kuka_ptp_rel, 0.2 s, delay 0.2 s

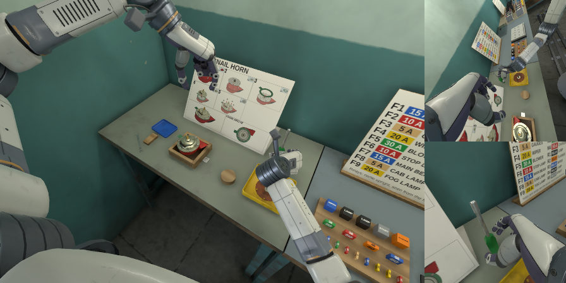R joints 27 0 -44 81 -31 -73 126, 654 -14 58, 64 35 -68, 47 -88 -1, 53, tips 15 13 124, 23 81 125, 6 80 125, -10 41 65, -21 40 59. L joints 106 63 -88 100 120 -73 -33, 511 242 368, 0 -1 -100, -34 94 0, 32, tips 15 -14 124, 15 -79 125, 6 -44 74, -10 -40 66, -21 -39 60. Torso joints 775. Base. Head 24 48. Camera 122 32 645, 61 27 -74, 41 -91 0

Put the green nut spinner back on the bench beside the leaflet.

R: PTP_REL {A1 -0.41, A2 0.63, A3 -0.10, A4 1.88, A5 0.32, A6 -1.02, A7 -0.54}
R: GRIP(52.8)
L: GRIP(32.7)
